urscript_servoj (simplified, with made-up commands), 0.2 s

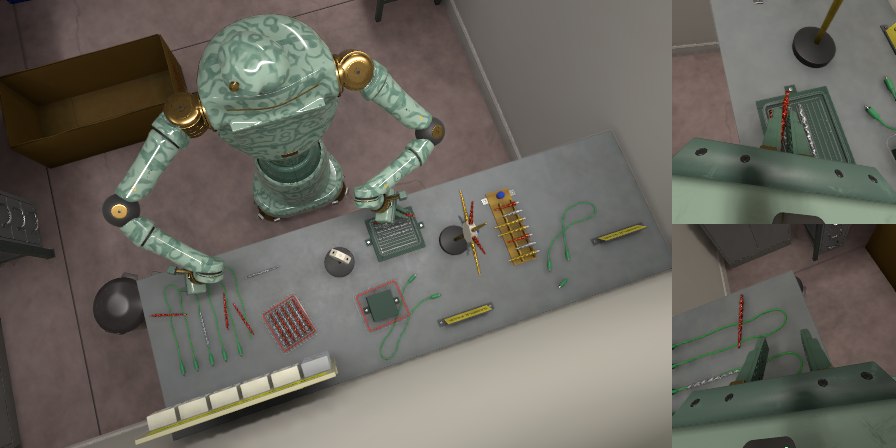R joints 95 54 -115 96 100 -119 6, 465 -461 86, -8 -66 -75, -99 12 0, 46. L joints 59 45 -73 116 94 -157 11, 462 311 84, 28 59 -75, 90 -43 0, 8. Torso joints 302. Base. Camera 684 -5 1463, -18 6 -98, 29 96 1
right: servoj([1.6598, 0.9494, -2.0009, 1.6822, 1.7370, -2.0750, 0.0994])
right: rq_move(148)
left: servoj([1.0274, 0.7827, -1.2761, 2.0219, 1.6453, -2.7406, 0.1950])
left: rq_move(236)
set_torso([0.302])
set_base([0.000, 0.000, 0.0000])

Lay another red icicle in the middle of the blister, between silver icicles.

right: servoj([1.6217, 0.9013, -1.9529, 1.4382, 1.6954, -1.9884, -0.0714])
left: servoj([1.2010, 0.6566, -1.4145, 1.7795, 1.7570, -2.6915, 0.3076])
left: rq_move(242)
set_torso([0.303])
set_base([0.000, 0.000, -0.0002])
